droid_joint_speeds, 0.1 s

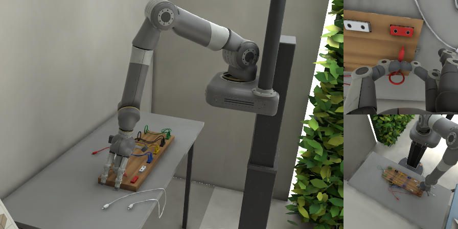R joints -41 61 -6 109 5 4 -62, 474 273 60, 14 1 -99, -6 100 0, 0, tips 0 -12 158, 30 97 175, 0 6 160, -30 98 175. Torso joints 975. Base. Camera -93 1482 851, 26 -89 -37, -95 -30 6

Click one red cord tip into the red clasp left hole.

[-0.63, 0.02, -0.32, 0.67, 0.41, -1.60, 0.34, 1.00, 0.000, 0.020, -0.020, 0.000, 0.000, 0.000, 0.000, -0.030, -0.030, 0.000, 0.000, 0.000, 0.000, 0.000, 0.000, 0.00]
